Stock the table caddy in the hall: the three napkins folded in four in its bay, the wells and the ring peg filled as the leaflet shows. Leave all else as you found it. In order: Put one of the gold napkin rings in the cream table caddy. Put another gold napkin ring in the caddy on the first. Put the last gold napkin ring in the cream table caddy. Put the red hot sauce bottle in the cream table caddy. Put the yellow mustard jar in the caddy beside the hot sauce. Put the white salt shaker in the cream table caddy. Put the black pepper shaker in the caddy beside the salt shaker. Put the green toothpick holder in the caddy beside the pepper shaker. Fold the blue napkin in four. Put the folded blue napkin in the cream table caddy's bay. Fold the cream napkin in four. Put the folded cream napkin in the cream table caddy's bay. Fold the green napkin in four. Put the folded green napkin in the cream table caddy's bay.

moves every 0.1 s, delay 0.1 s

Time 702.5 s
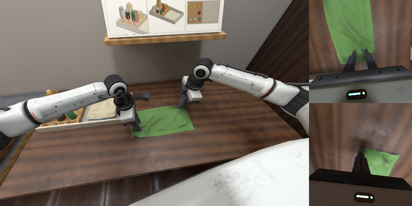C549 R536622347487598512515514402002e607557297 L480623317517599502514500401033e409551271 E481549

L501502500500500500504
L501502499
L501503498500500500508
L500503497
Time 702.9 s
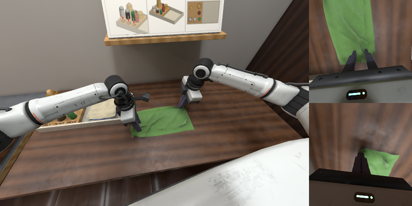C549 R536622347487598512515514402002e607557297 L481624317517599502514500401033e409552271 E481549

L500503497500500500504
L500503497
L500503496500500500503
hold
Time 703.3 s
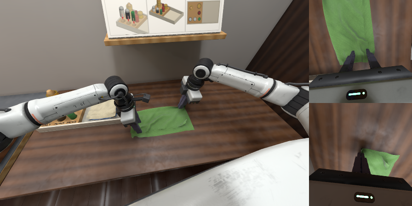C549 R536622347487598512515514402002e607557297 L481624316517599503514500401048e409552270 E481549

L500503497500500500504
L500503496
L500503496499500500504
L500503497
